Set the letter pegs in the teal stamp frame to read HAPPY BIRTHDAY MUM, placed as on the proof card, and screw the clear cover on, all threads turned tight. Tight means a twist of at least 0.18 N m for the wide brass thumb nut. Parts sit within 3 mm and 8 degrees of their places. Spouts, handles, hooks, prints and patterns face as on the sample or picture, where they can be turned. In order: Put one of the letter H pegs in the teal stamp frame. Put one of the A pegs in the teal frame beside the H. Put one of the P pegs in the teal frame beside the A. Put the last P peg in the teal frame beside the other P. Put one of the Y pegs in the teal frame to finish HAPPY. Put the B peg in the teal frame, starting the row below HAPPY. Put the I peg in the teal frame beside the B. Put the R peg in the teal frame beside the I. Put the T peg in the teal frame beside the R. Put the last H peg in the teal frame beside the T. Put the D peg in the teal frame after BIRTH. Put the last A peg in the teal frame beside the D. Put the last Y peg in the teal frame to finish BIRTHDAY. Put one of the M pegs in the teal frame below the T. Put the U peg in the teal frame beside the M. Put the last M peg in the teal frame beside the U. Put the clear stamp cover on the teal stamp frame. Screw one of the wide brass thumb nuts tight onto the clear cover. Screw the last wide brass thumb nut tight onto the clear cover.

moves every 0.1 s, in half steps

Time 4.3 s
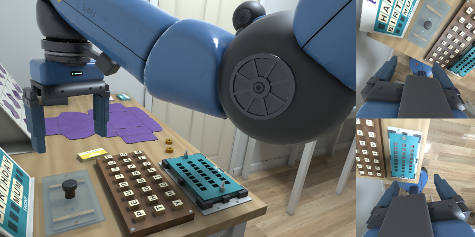C518 R537546404500600500569500572094e600512362 L456546346500600500569500572094e516505296

hold
B500499501
B499496503
B498492505
B497487508
B496483511
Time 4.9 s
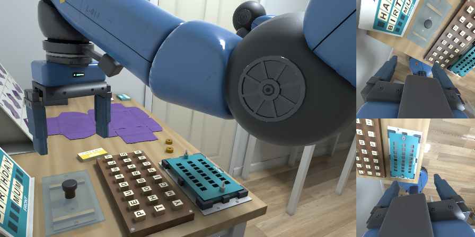C518 R538546405500600500569500573094e602512363 L457546345500600500568500573094e518505297

B495479513
B494476516
B493472518
B493469521
B492466523
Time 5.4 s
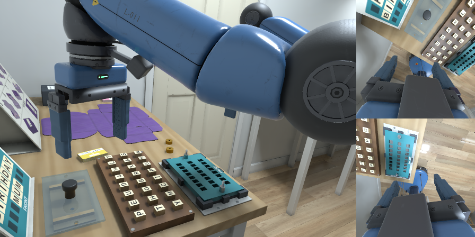C518 R543546408500600500563500577094e609512371 L467546344500600500563500577094e530505299

B492462525
B491459527
B490456529
B489454531
B489451532
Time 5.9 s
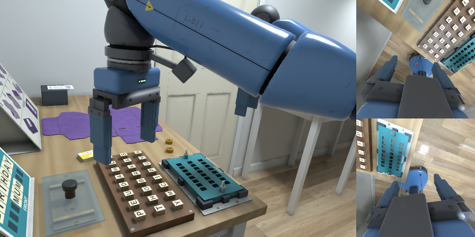C518 R549546414500600500556500583094e620512385 L479546342500600500556500583094e549505305

B489449533
B489447535
L500500502 B489446536
B488444537
B487443537
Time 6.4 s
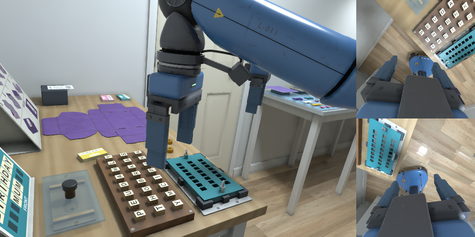C518 R558546423500600500544500590094e631512404 L498546343500600500544500590094e572505315

B487442538
B488442538
B488442539
B488442539
B487442538
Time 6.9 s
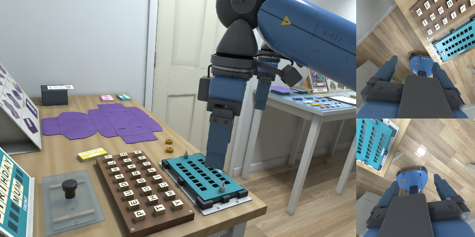C518 R566546435500600500529500596094e641512426 L520546346500600500529500596094e596505329

B488442538
B488443537
B488445536
B488447535
B489448535
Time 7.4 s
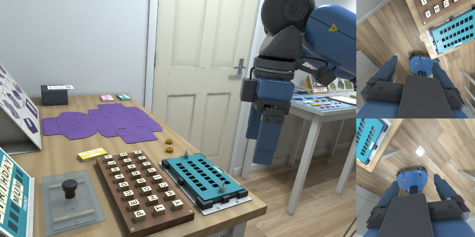C518 R571546447500600500515500599094e647512448 L539546353500600500515500599094e616505346

B489450533
B489452532
B490455530
B491458528
B491461526
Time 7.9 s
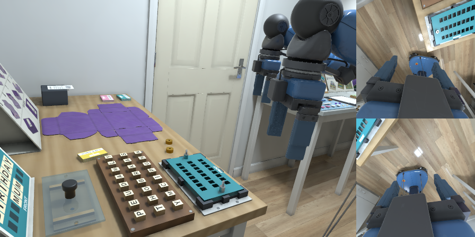C518 R574546457500600500503500600094e649512467 L553546359500600500503500600094e631505362

B491464524
B492466522
B493470520
B494474517
B495478514
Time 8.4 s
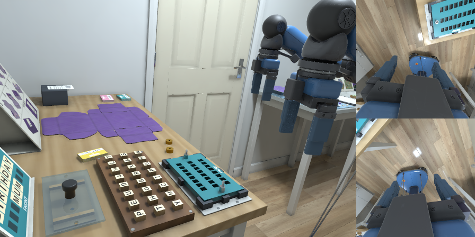C518 R576546464500600500495500600094e650512481 L563546365500600500495500600094e640505375

B496482512
B496486510
B497490507
R501498498 B498493504
hold
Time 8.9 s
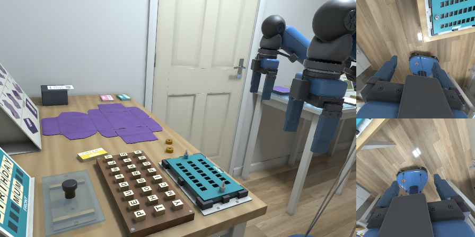C518 R576546467500600500492500600094e650512486 L567546368500600500491500600094e643505380

B501499501
B504499502
B506497503
B508495503
B510494504
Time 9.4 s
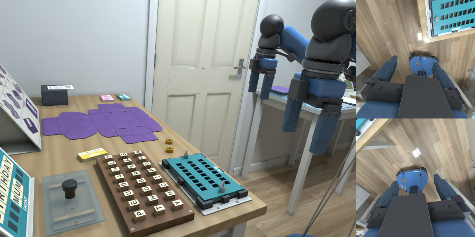C518 R574546467500600500491500600094e647512487 L565546367500600500491500600094e641505380

B512493505
B514492506
B516491507
B518490508
B520489509
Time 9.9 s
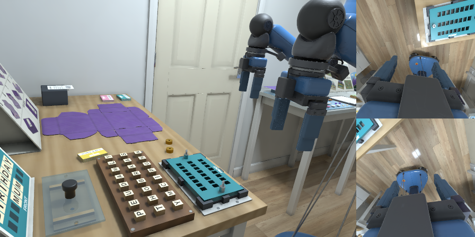C518 R566546468500600500489500599094e637512489 L559546368500600500489500599094e634505383

B522489509
B524488510
B526486511
B527485512
B528485512
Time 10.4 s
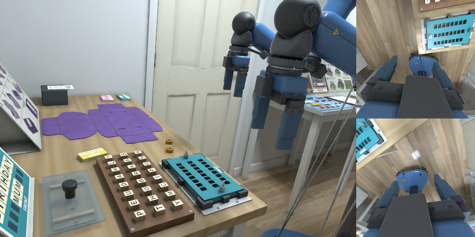C518 R550546468500600500484500599094e621512492 L547546368500600500484500599094e623505386

B530484512
B531483513
B532483514
B533482514
B534482514
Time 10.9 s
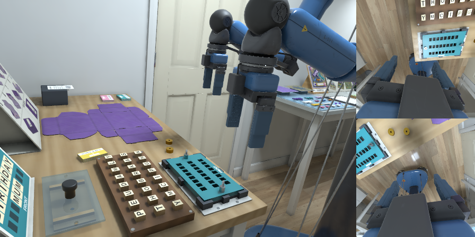C518 R532546467500600500480500598094e601512495 L534546367500600500480500598094e608505389

B535482515
B535481515
B536481515
B536481515
B536481516
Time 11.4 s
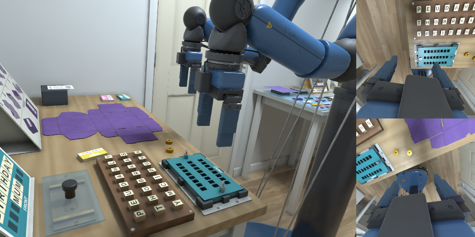C518 R508546465500600500474500596094e577512497 L517546366500600500474500596094e590505392

B536480516
B536481515
B536481515
B535481515
B535481515
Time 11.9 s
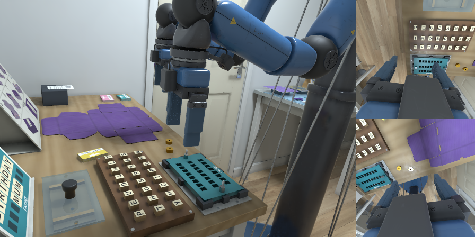C518 R486546462500600500468500595094e553512498 L501546363500600500468500595094e573505393

B534482514
B533482514
B532483514
B531484514
B530484513
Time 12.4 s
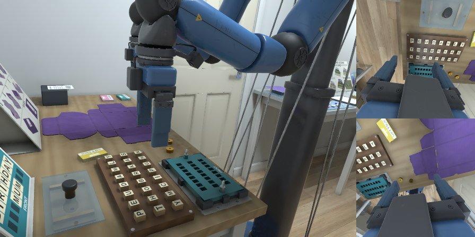C518 R467546458500600500463500593094e531512498 L486546360500600500463500593094e556505394

B529484512
B527485511
B526486511
B524487510
B522488510
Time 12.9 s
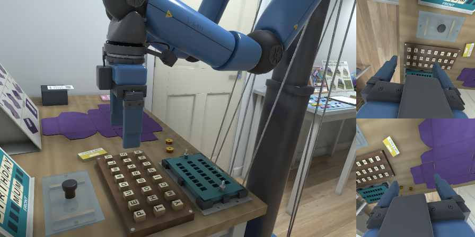C518 R450546454500600500459500591094e513512496 L474546357500600500459500591094e543505394

B520489509
B519490508
B517491507
B514492506
B512494505
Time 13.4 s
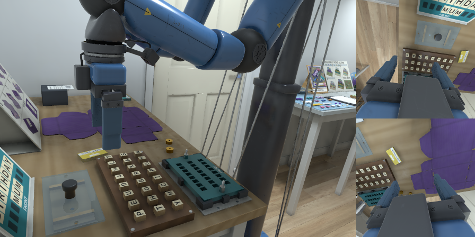C518 R441546451500600500456500590094e502512495 L467546355500600500456500590094e534505394

B510495504
B508496503
B506496503
hold
B501499501
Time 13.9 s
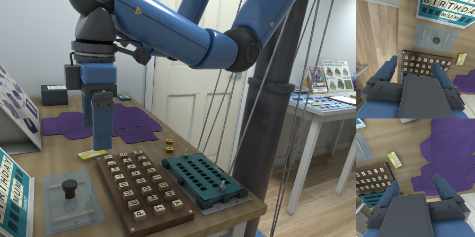C518 R436546449500600500455500589094e497512494 L464546353500600500455500589094e531505393

hold
hold
R502504500 L502504500
R500518500e500518500 L500518500e500518500
R500534500e500536500 L500534500e500536500
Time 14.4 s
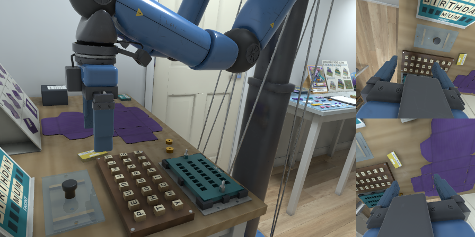C518 R436548449500600500455500589094e497514495 L464547353500600500455500589094e531506393

R500544500e500544500 L500544500e500544500
R498546500e500542500 L498546500e500542500
R500542500e500542500 L500542500e500540500
R502530500e498540499 L502530500e498540499
R502514500 L502512500
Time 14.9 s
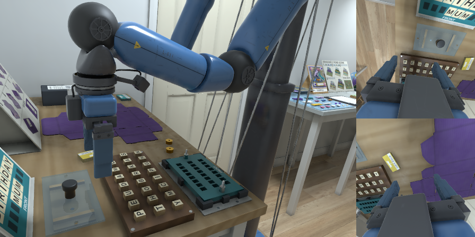C518 R436559449500600500455500589094e497526495 L464559353500600500455500589094e531518393

hold
hold
R500500502 L500502502
hold
R500500502 L500502502500498500460
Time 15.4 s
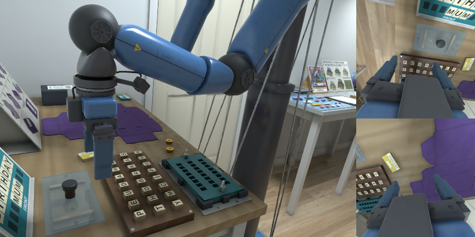C518 R436559449500600500455500589094e497526494 L464559353500600500455500589094e531518393

R497508515 L507504504500486500460
R493516532 L516510508500474500460
R489516556 L521512511500466500500
R485512575 L522514513500464500460
R485508584 L522512513500464500460
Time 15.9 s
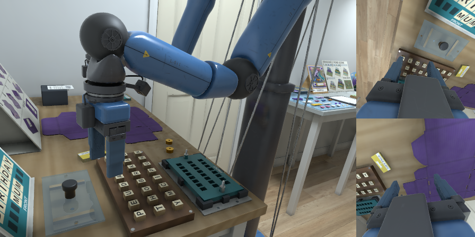C518 R433563461500600500455500589094e499528500 L468562356500600500435500576059e535521396

R483506586 L522514513500464500470
R483508584 L521514511500462500500
R484508580 L521514511500462500500
R486508563 L521514511500464500500
R491506541 L521514511500464500500
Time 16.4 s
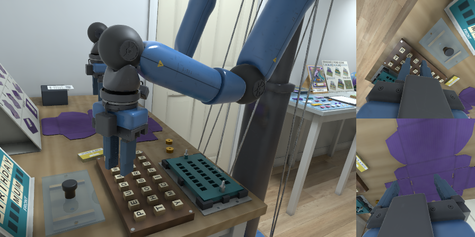C518 R429565482500600499455501589094e501529507 L474566359500600500412500548029e541525399

R497504521 L521514511500464500500
L521514511500464500500
R500498500 L521514511500462500500
R500498500 L521514511500462500500
L522514513500464500500
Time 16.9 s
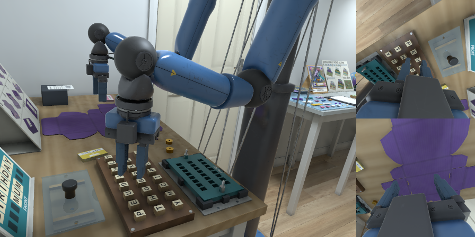C518 R428565485500600500455500589094e501529508 L480570362500600500401500514029e547527403

L522514513500464500500
L521514511500464500500
L521512511500464500500
L519512510500462500500
L514512509500462500500
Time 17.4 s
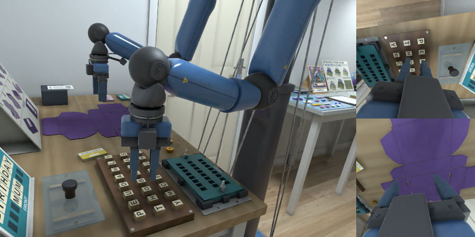C518 R428565485500600500455500589094e501529508 L485573365500600500402500482029e552529406

L512510507500464500500
L510510506500466500500
L512518505500474500500
L516528508500486500500
L514538509
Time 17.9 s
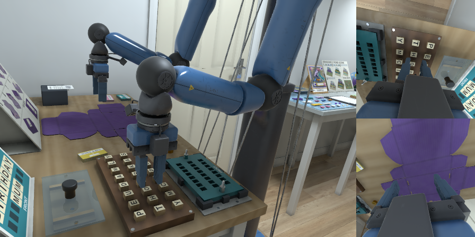C518 R428565485500600500455500589094e501529508 L489579368500600500411500454029e556531409

L510540506
L505526503500500500500
hold
L500500500
hold
hold
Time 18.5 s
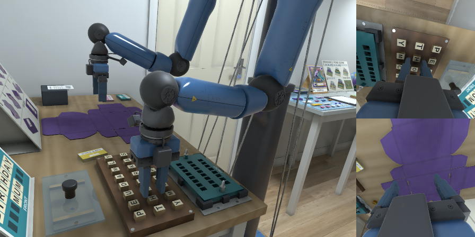C518 R428565485500600500455500589094e501529508 L490584368500600500412500453029e558531410

hold
L500510498
R500500500 L500520498
L500522498
L498520499
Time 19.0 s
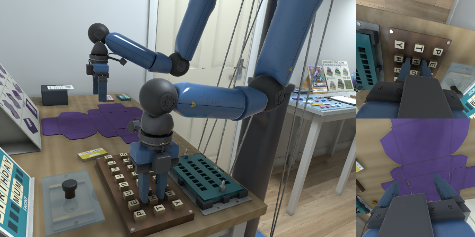C518 R428565485500600500455500589094e501529508 L490588368500600500412500453029e558531410

L500512500
hold
hold
L500500500500500500471
hold
hold
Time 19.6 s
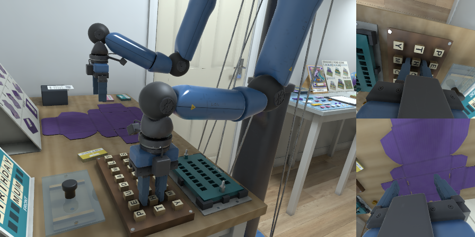C518 R428565485500600500455500589094e501529508 L490590368500600500412500453024e558531410

hold
hold
hold
L500496500
L500478500
L502456501
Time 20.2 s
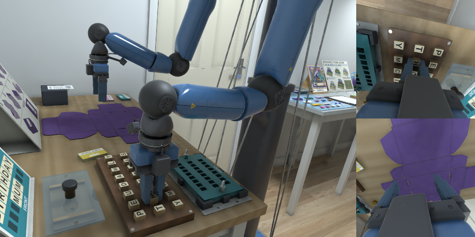C518 R428565485500600500455500589094e501529508 L490588368500600500412500453019e558531410

L512440509
L527438518
L551458535
L576484552
L586498558
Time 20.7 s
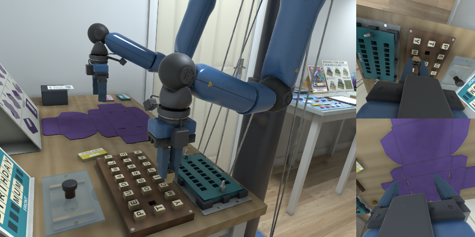C518 R428565485500600500455500589094e501529508 L500576375500600499412500453019e568532416

L585502556
L573504549
L554508537
L532518521
L515528511
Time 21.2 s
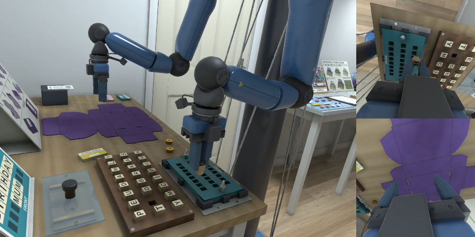C518 R428565485500600500455500589094e501529508 L518578387500600500412500453019e586531426

L505532505
L502530501
L502518500
hold
hold
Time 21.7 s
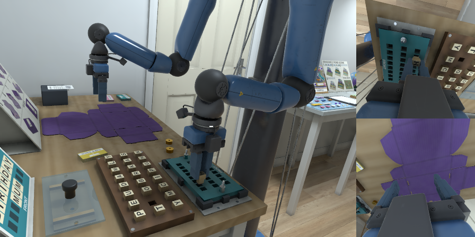C518 R428565485500600500455500589094e501529508 L518584387500600500412500453019e587531427

hold
hold
L498508500
L498518500
L498522500
L500522500500500500510
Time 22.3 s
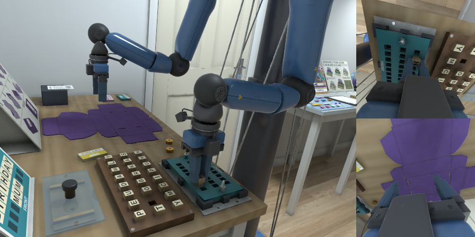C518 R428565485500600500455500589094e501529508 L518586387500600500412500453019e587531427

L500514500
hold
hold
hold
hold
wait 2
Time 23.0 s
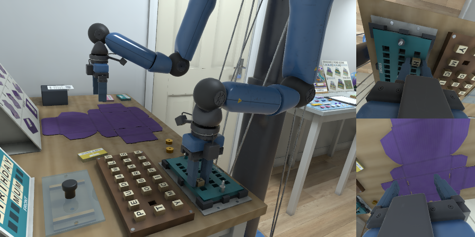C518 R428565485500600500455500589094e501529508 L518589387500600500412500453029e587531427

L500478500
L496458499
L473452500
L449458500
L422474500
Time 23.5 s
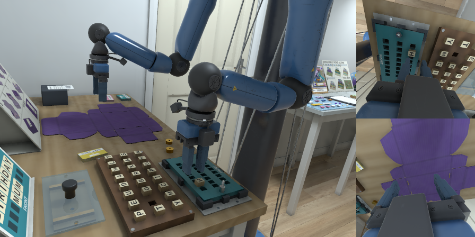C518 R428565485500600500455500589094e501529508 L514580387500600500412500453029e583532424

L405492500
L399500499
L399500499
L399498499500500502500
L401498499
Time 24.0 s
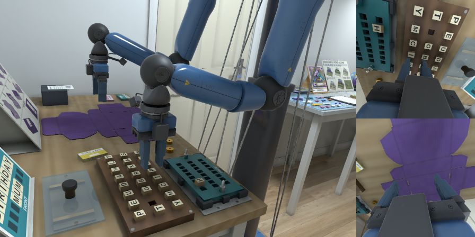C518 R428565485500600500455500589094e501529508 L485578387501600500412500453029e559531414

L412498500
L424500499
L449510500
L475522500
L492528500
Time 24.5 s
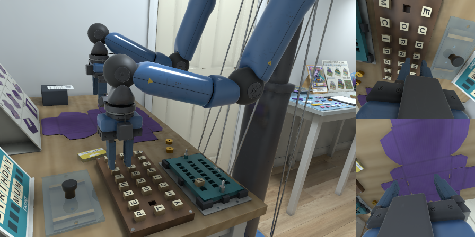C518 R428565485500600500455500589094e501529508 L468581387501600500412500453029e544527410

L498526500
L502516500
hold
L500500500
hold
L500500500
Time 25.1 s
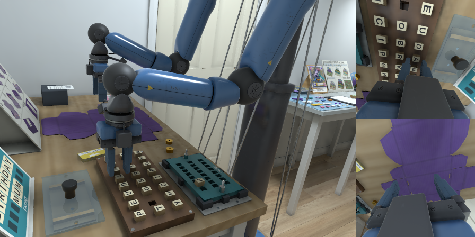C518 R428565485500600500455500589094e501529508 L467585387500600500412500453029e544527410

L500508500
L500518500
L500520500
L502518500
L500512500
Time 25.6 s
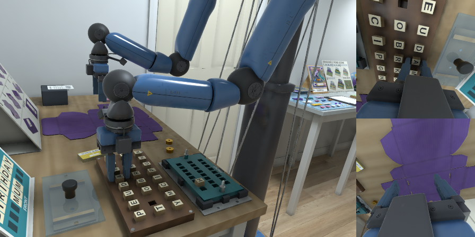C518 R428565485500600500455500589094e501529508 L467588387500600500412500453029e544527410

hold
hold
L502498500500500500471
hold
hold
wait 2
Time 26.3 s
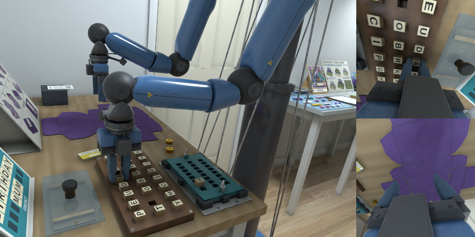C518 R428565485500600500455500589094e501529508 L467589387500600500412500453019e544527410

hold
L500496500
L500478500
L502456501
L517440502
